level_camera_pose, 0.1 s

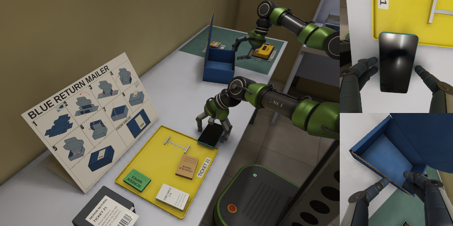R 351 540 1077, -52 80 31, -40 -55 73, 30, tips 0 -24 146, 12 23 147, -12 23 146. L 170 648 617, -3 100 -7, -87 1 49, 80, tips 0 49 145, 12 -48 147, -12 -48 147. Base. Camera 667, 1 66 75, 100 -1 0
R588635519448580531460445573030t500500500i500500500m500500500 L543662404497600493413501549080t500500500i500500500m500500500 B500500500

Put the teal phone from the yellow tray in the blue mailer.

R590638526447583517429446545030 Lt500501500i500499500m500499500
